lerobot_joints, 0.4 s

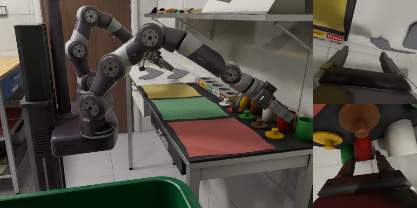R joints 27 30 10 80 2 4 -3, 635 -477 908, 74 -37 -57, 44 90 0, 62. L joints 13 -19 31 116 -11 -3 11, 483 281 934, 80 17 -58, -21 98 0, 94. Torso joints 482. Base. Camera 1 -1149 1208, 27 91 -31, 96 -29 0
{"right_j1.pos": 26.7, "right_j2.pos": 29.6, "right_j3.pos": 10.4, "right_j4.pos": 80.4, "right_j5.pos": 2.1, "right_j6.pos": 3.9, "right_j7.pos": -2.5, "right_grip.pos": 66, "left_j1.pos": 12.7, "left_j2.pos": -18.8, "left_j3.pos": 30.8, "left_j4.pos": 116.2, "left_j5.pos": -11.2, "left_j6.pos": -3.0, "left_j7.pos": 11.0, "left_grip.pos": 100, "t1.pos": 482.2, "forward.pos": 0.0, "left.pos": 0.0, "turn_left.pos": 0.0}

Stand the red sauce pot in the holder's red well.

{"right_j1.pos": 26.6, "right_j2.pos": 31.1, "right_j3.pos": 10.1, "right_j4.pos": 79.1, "right_j5.pos": 1.0, "right_j6.pos": 3.9, "right_j7.pos": -1.3, "right_grip.pos": 66, "left_j1.pos": 12.7, "left_j2.pos": -18.9, "left_j3.pos": 30.9, "left_j4.pos": 116.2, "left_j5.pos": -11.2, "left_j6.pos": -3.0, "left_j7.pos": 10.9, "left_grip.pos": 100, "t1.pos": 482.2, "forward.pos": -0.1, "left.pos": 0.0, "turn_left.pos": 0.0}
